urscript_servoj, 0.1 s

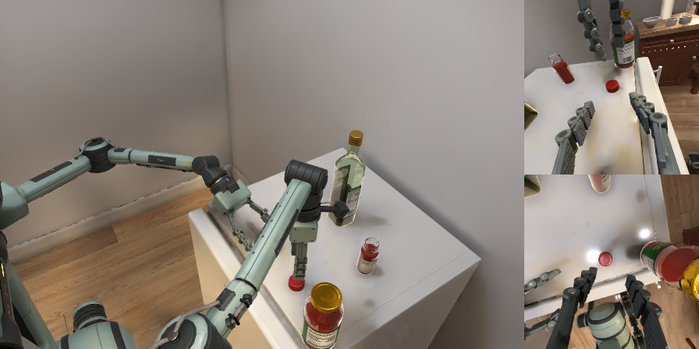R joints 117 29 -108 63 -67 97 63, 656 -203 119, 0 0 -100, -52 -86 0, 54. L joints 79 32 -74 87 -67 44 -37, 648 -82 64, 19 -87 -46, -98 -22 0, 65. Torso joints 268. Camera 317 -608 832, 39 64 -66, 85 -52 0
servoj([2.0461, 0.5008, -1.8873, 1.1049, -1.1693, 1.6939, 1.1065]) # right
rq_move(135) # right
servoj([1.3799, 0.5607, -1.2913, 1.5129, -1.1727, 0.7661, -0.6437]) # left
rq_move(112) # left
set_torso([0.268])

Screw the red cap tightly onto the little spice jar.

servoj([1.9783, 0.4956, -1.8695, 1.1176, -1.2116, 1.6454, 0.8464]) # right
servoj([1.3783, 0.5654, -1.2875, 1.5076, -1.1664, 0.7778, -0.6540]) # left
